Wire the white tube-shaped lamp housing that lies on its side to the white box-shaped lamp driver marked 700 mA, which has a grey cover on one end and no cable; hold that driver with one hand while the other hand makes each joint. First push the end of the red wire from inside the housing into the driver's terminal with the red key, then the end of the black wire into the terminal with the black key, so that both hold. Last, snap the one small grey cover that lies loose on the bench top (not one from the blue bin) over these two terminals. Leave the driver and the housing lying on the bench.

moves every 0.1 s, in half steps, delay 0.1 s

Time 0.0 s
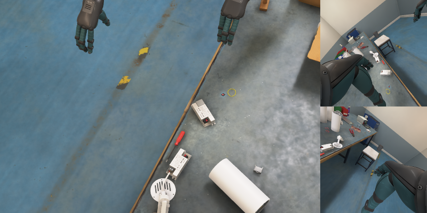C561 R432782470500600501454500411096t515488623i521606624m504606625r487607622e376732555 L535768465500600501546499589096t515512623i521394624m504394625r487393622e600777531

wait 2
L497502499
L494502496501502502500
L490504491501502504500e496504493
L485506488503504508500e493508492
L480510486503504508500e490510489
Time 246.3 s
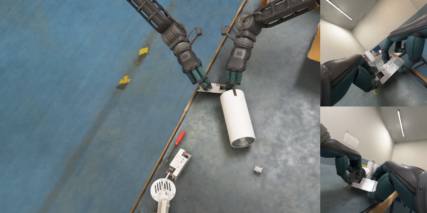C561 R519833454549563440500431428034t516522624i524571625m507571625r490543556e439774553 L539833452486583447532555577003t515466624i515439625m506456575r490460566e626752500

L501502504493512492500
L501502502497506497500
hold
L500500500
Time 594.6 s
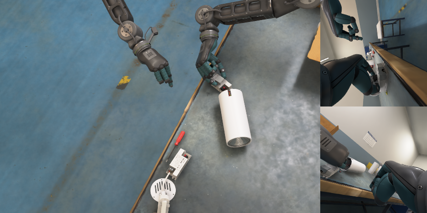C561 R487824450536577447544436437000t521544580i518547624m506543575r490540566e421773566 L530832459556545431573512567018t515476624i515430626m507455569r490458562e599768496

L500498500501498497500m499500502r500501503
L497498499504498494500m499500502r500501502
L496498499506498492500
L496498499507498489500m500500502
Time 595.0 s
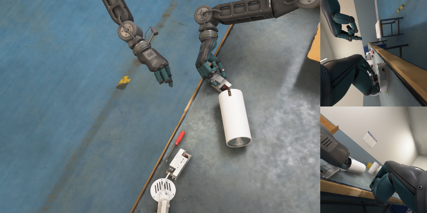C561 R487824450536577447544436437000t521544580i518547624m506543575r490540566e421773566 L530832459559545433573508568018t515476624i515430626m506456573r490460566e599768496

L496496499507498489500
L496496499508498491500m500500501
L496496499506498492500
hold
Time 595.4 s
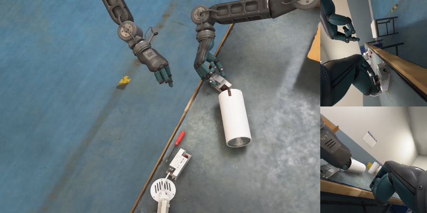C561 R487824450536577447544436437000t521544580i518547624m506543575r490540566e421773566 L529831459562544435572501569018t515476624i515430626m506456574r490460566e597768495

L500500500
hold
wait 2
Lt500496500i500505500
L501500502t500495500
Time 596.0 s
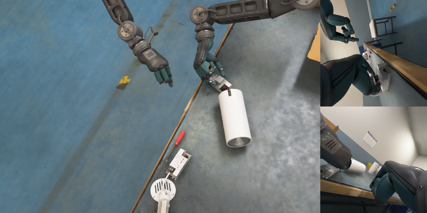C561 R487824450536577447544436437000t521544580i518547624m506543575r490540566e421773566 L529831459563543436572499570017t515476624i515430626m506456574r490460566e597768495

Li500506500
Lt500496500i500506500
Lt500496500i500506500
Lt500498499i500504499
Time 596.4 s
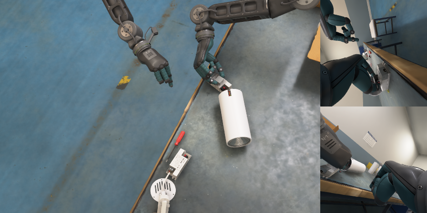C561 R487824450536577447544436437000t521544580i518547624m506543575r490540566e421773566 L529831459563543436572499570011t515472624i515435626m506456574r490460566e597768495

Lt501493498i501507497m500500498r500500498
Lm500500497r500500497
Lt501491498i501507498
Lm500500497r500500497
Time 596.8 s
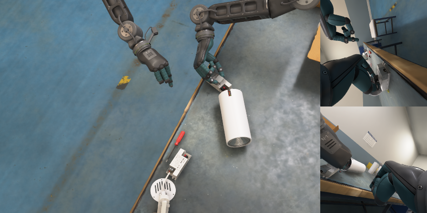C561 R487824450536577447544436437000t521544580i518547624m506543575r490540566e421773566 L529831459563543436572499570009t515471624i515437625m506456571r490460563e597768495

Lm500500497r500500497
Lm500500497
Li501508498m500500497r500500497
hold
Lm500500497r500499498
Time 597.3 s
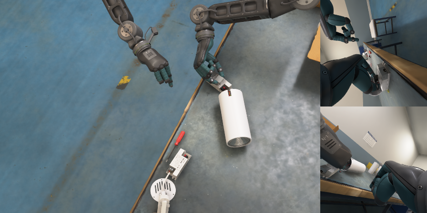C561 R487824450536577447544436437000t521544580i518547624m506543575r490540566e421773566 L529831459563543436572499570009t515471624i515437625m506456567r490460559e597768495

L502500499t500496499i500504499m500500499r500499500
L503500501t500499500i500499500m500500501r500500501
L503500503t500502500i500498500
L502500506t500504500i500496500r500501501
L500500506
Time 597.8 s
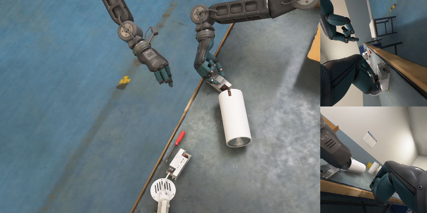C561 R487824450536577447544436437000t521544580i518547624m506543575r490540566e421773566 L530831459563543436572499570011t515472624i515435625m506456568r490460560e597768496

L500500506i500497500m500500501r500500501
L499500504m500501503r500500503
L499500503m500501504r500500504
Lm500501504r500500504
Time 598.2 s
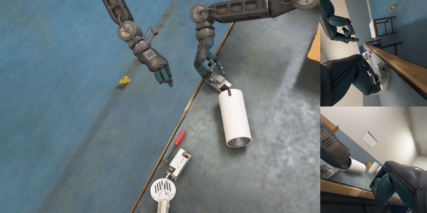C561 R487824450536577447544436437000t521544580i518547624m506543575r490540566e421773566 L530831460563543436572499570016t515475624i515432625m506456569r490460561e597769496

Lm500500502r500500503
Lm500500502
Lm500499502
Lr500500501
hold
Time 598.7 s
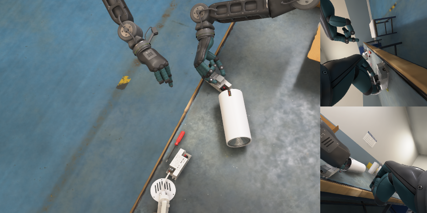C561 R487824450536577447544436437000t521544580i518547624m506543575r490540566e421773566 L529831460563543436572499570016t515475624i515431625m506456574r490460566e597769496

hold
L498500501
Lt500496500i500505500
L497500499
Lt500496500i500505500
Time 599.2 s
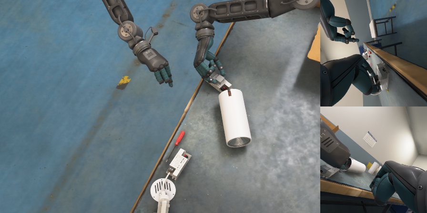C561 R487824450536577447544436437000t521544580i518547624m506543575r490540566e421773566 L529831460563543436572499570012t515473624i515434626m506456574r490460566e597769496

Lt500496500i500506500
Lt500498500i500504499
Lt501495499i501506498m500500497r500500498
Lr500500497
Lt501492498i501507498m500500497
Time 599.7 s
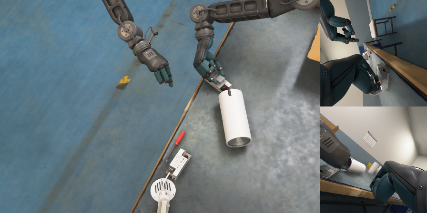C561 R487824450536577447544436437000t521544580i518547624m506543575r490540566e421773566 L529831460563543436572499570010t515472625i515437625m506456573r490460565e597769496

Lm500500497r500500497
Lm500500497r500500497
hold
Li501507499m500500497r500499498
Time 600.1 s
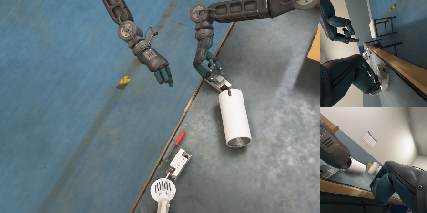C561 R487824450536577447544436437000t521544580i518547624m506543575r490540566e421773566 L529831460563543436572499570010t515471624i515437625m507456569r490460561e597769496

hold
hold
Lt500493499r500499499
hold
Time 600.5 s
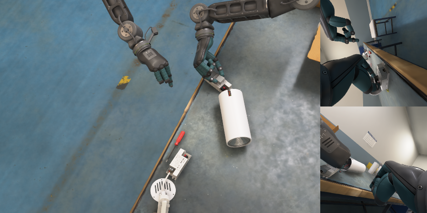C561 R487824450536577447544436437000t521544580i518547624m506543575r490540566e421773566 L529831460563543436572499570010t515471624i515437626m507456567r490459560e597769496

hold
R500508500 L500496500
R500518500 L500494500
R500530500 L504494492
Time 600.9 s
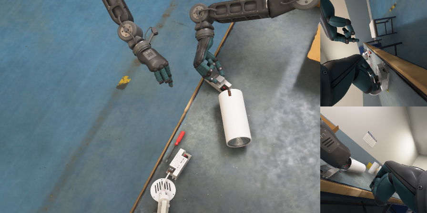C561 R487825450536577447544436437000t521544580i518547624m506543575r490540566e422774566 L529831460563543436572499570010t515472625i515437626m507456567r490458559e597769496

R500534500 L510496486
R500536500 L512496479
R500534500 L513498477
R502528499 L510500480
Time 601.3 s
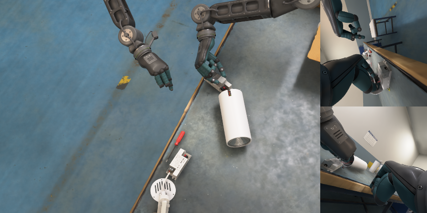C561 R487831450537577447544436437000t521544580i518547624m506543575r490540566e427777566 L530830458563543436572499570010t515472625i515437626m507456567r490458559e598768495

R500520500 L508504485
L504502492
R498506501
hold
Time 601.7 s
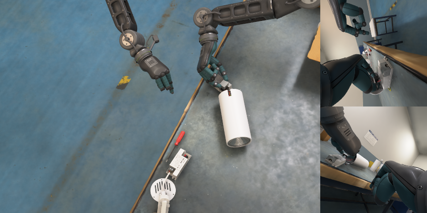C561 R488835450537577447544436437000t521544580i518547624m506543575r490540566e430778566 L532830455563543436572499570010t515472625i515437626m507456567r490458559e600767495

hold
hold
L502500499500504500500
L503500497503508501500
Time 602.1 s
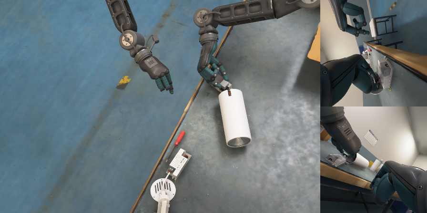C561 R487836450537577447544436437000t521544580i518547624m506543575r490540566e430778566 L532830455563543435572499569010t515472625i515437626m507456567r490458559e600766495

L504500494504510501500
L503500495504512501500
L503500497503512501500
L503502497503510501500
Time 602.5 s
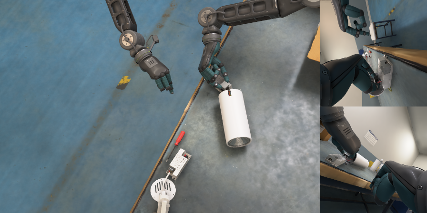C561 R487835450537577447544436437000t521544580i518547624m506543575r490540566e430778566 L533830454557546432577498563010t515472625i515437626m507456567r490458559e604764494

hold
hold
hold
hold
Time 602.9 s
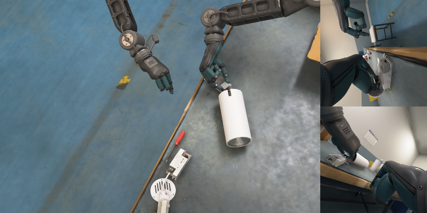C561 R487836450536577447544436437000t521544580i518547624m506543575r490540566e430778566 L533830453555546431579498562010t515472625i515437626m507456567r490458559e605763494

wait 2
L498500501
L496500501
hold
L500502500
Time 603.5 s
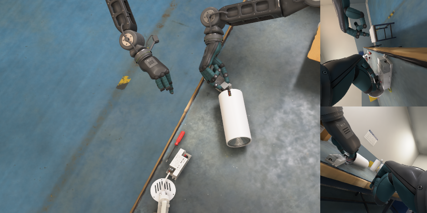C561 R487836450536577447544436437000t521544580i518547624m506543575r490540566e430778566 L532830454556546431579498562010t515472625i515437626m507456567r490458559e604763494

hold
L500504500
hold
L498504501
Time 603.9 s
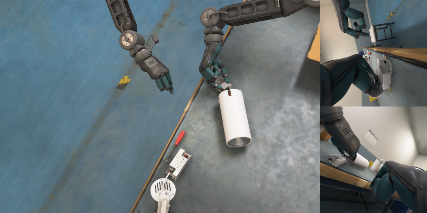C561 R487836450536577447544436437000t521544580i518547624m506543575r490540566e430778566 L532831454556546431579498562010t515472625i515437626m507456567r490458559e604763494

hold
L501504502
hold
L500500500
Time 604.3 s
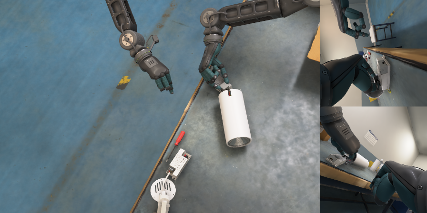C561 R487835450536577447544436437000t521544580i518547624m506543575r490540566e430778566 L532831454556546431579498562010t515471625i515437626m507456567r490458559e604764494

hold
hold
hold
hold
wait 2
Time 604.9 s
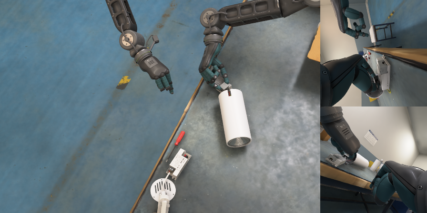C561 R487836450536577447544436437000t521544580i518547624m506543575r490540566e430778566 L532831453556546431579498562010t515471625i515437626m507456567r490458559e604764494

hold
L500498500
L501498497
hold
L501500496
L499502498
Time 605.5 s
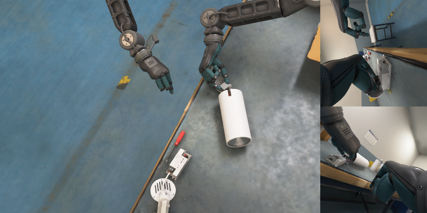C561 R487836450536577447544436437000t521544580i518547624m506543575r490540566e430778566 L533831453556546431579498562010t515471625i515437626m507456567r490458559e604763494

hold
L500504500
L500504500
hold
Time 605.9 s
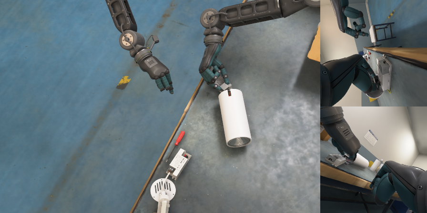C561 R487836450536577447544436437000t521544580i518547624m506543575r490540566e430778566 L533832453556546431579497562010t515471625i515437626m507456567r490458559e604764494

L498502501
L500504500
hold
hold
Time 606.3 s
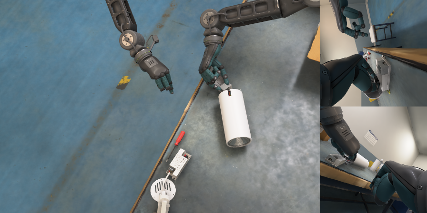C561 R487836450536577447544436437000t521544580i518547624m506543575r490540566e430778566 L532832453556546431579498562010t515471625i515437626m507456567r490458559e604764494

L500502500
L500504500
hold
hold
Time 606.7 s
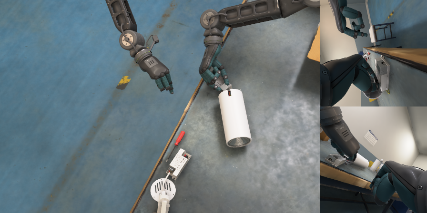C561 R487836450536577447544436437000t521544580i518547624m506543575r490540566e430778566 L532833453556546431579498562010t515471625i515437626m507456567r490458559e604764494

hold
L500500500
L501500502
L501502504t502493498
L499502504
L499502504
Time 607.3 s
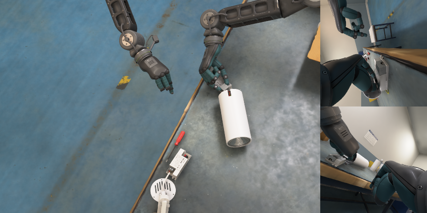C561 R487836450537577447544436437000t521544580i518547624m506543575r490540566e430778566 L533833453556546431579498562010t515471624i515437626m507456567r490458559e604764494

hold
L500500500
hold
hold
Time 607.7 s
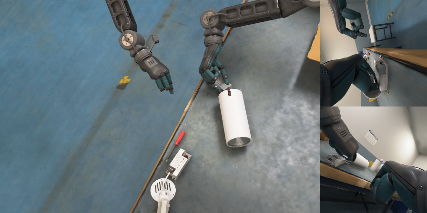C561 R487836450536577447544436437000t521544580i518547624m506543575r490540566e430778566 L532833454556546431579497562010t515471624i515436626m507456567r490458559e604764494

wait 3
Li501507498
Lt500497499i500503499
Lt500501500i500499500
Lt500502500i500498500
Lt501504500i500496500
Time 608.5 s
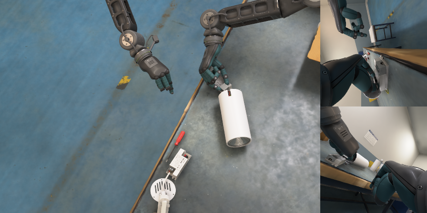C561 R487836450536577447544436437000t521544580i518547624m506543575r490540566e430778566 L532833453556546431579497562011t514472624i515436626m507456567r490458559e604764494

L500498500t501506500i500493500m500500502r500501502
Li500495499m500501504r500501504
Lt500504500r500501505
L500500500t500499500i500500499m500500505r500501504
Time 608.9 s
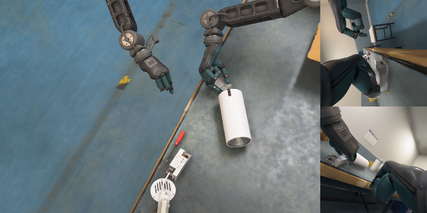C561 R487836450536577447544436437000t521544580i518547624m506543575r490540566e430778566 L532833454556546431579497562019t515478624i515430626m507457569r490459562e604764494

Lm500500504r500500503
Lr500500502
hold
hold
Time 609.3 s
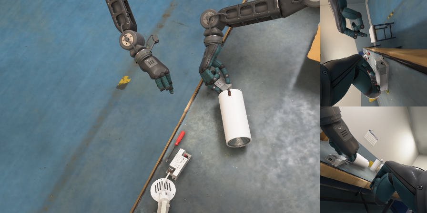C561 R487836450536577447544436437000t521544580i518547624m506543575r490540566e430778566 L532833454556546431579498562018t515476624i515430625m507457574r490460566e604764494

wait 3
R512484498503506501500 L496500506t500509500i500492500
R526466495506512500500 L493500511497500499500t500512500i500488500
R542448494510516499500 L489500518497500497500
R549440494513520500500 L488500521497500497500
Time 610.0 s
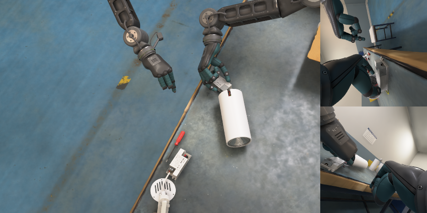C561 R492830450533579448539438432000t521544580i518547624m506543575r490540566e428777565 L531833455556545430579498562033t515486624i515419625m507457574r490460566e603765495

R554436492513522502500 L485498524497500497500
R555440494513524502500 L484498522496500495500t500501500
R561452499515524499500 L485502524496500495500
R565466504515526499500 L485504524494500496500
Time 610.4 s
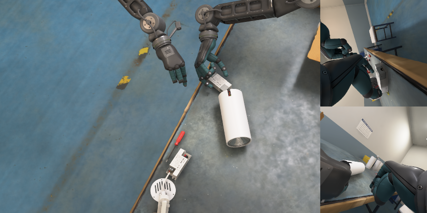C561 R503818448524584451527445421000t521544580i518547624m506543575r490540566e426772558 L528832460557542429579497562036t515488624i515418625m507457574r490460566e599768496

R568480507515526501500 L487504523494500496500
R571490510515528501500e566514478 L486504520494500496500
R571496510517528501500 L490512514496500493500
R571500510517530501500 L492520509494500494500
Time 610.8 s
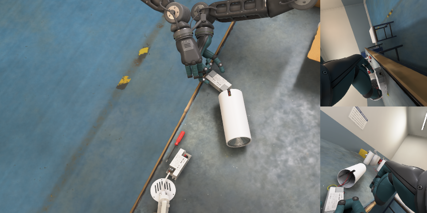C561 R514816450517588455514453413000t521544580i518547624m506543575r490540566e435774555 L526833464558537428579497562036t515489624i515418625m507457574r490460566e596770498

R568506509518530502500e588506479 L497522505
R568514507516526503500e579490465 L499516504497500497500t500495500i500505500
R558532502511518501500e558478459 L500508500
R545546495e547480469 L497502499t500495500i500505500
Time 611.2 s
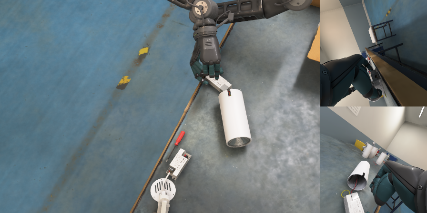C561 R529819452508593464496464407000t521544580i518547624m506543575r490540566e454773548 L525837465559533427579496562031t515485624i515421625m507457574r490460566e593773499

R528548495e537490485 Lt500496500i500504500
R520538497 Lt500496500i500504500
R510522499 Li500504500
Lt500496500i500504500
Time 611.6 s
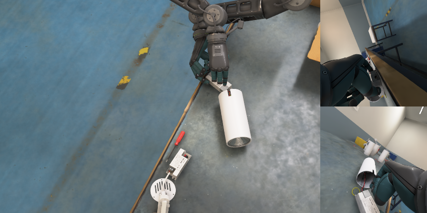C561 R534826451507593464495465407000t521544580i518547624m506543575r490540566e459772546 L525837465559533427579496562025t515482624i515425625m507457574r490460566e592773499

Lt500496500i500499500
Lt500496500
Lt500498500i500502500
Lt500494499i500508499m500500498r500500498
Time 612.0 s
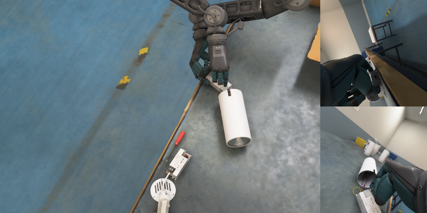C561 R534827451508593464495465407000t521544580i518547624m506543575r490540566e460772546 L525837465559533427579496562022t515478625i515425625m507457574r490460566e592773499

Lt501490498i501513498m500500497r500500497
Li501511498m500500497
Lt500488497i501511498m500500497r500500497
Lm500500497r500500497
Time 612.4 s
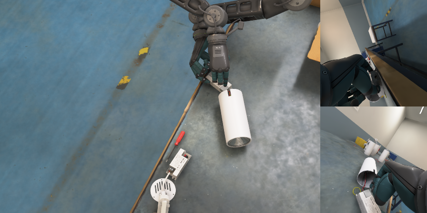C561 R534827451508593464495465407000t521544580i518547624m506543575r490540566e460772546 L525837465559533427579496562020t515478624i515427625m507457570r490460563e592773499

R500502500 Lm500500497
R497506503 Lm500500497r500500497
R496508506
R496510506 Lt501489498m500500497r500499497
